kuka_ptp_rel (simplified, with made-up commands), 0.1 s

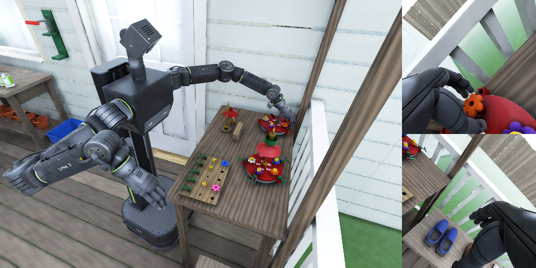R joints 141 98 -113 125 88 -81 19, 402 -379 248, 0 0 -100, 99 17 0, 81, tips 13 -10 103, 18 89 104, 3 90 105, -11 90 102, -24 88 86. L joints 92 55 -112 57 103 -35 -1, 657 460 66, 4 0 -100, -100 0 -4, 45, tips 13 -11 105, 20 -68 105, 6 -68 105, -8 -34 53, -18 -33 49. Torso joints 675. Base. Camera 711 -630 774, -38 68 -62, 88 48 0

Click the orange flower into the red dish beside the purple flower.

L: PTP_REL {A1 0.13, A2 0.00, A3 0.02, A4 0.01, A5 -0.04, A6 -0.14, A7 0.03}
L: GRIP(44.8)
L: SET_ring({ring_x 0.1, ring_y 0.0, ring_z 1.0})
